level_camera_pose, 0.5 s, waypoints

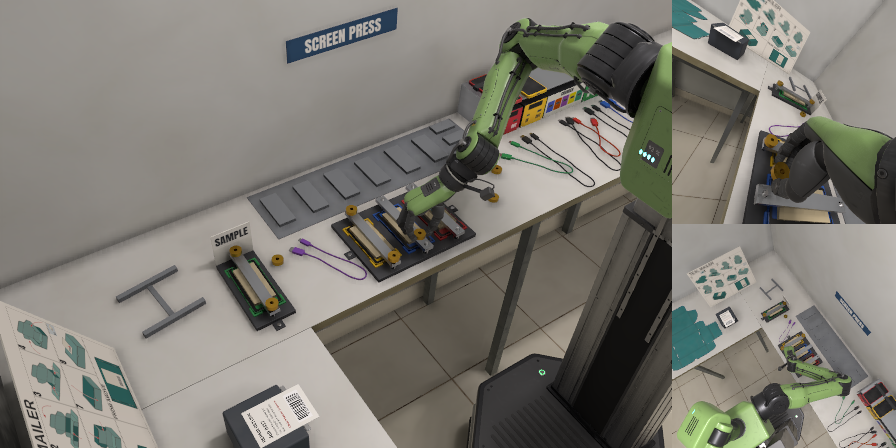R 179 1048 1041, -3 100 1, -98 -3 -20, 20, tips 15 28 124, 24 62 126, 6 63 125, -10 43 55. Base. Camera 1128, 0 70 71, 100 1 0
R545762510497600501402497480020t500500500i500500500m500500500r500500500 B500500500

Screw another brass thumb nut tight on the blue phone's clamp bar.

R549763512501600501404502473005t502512497i499494498m500496498r500499500
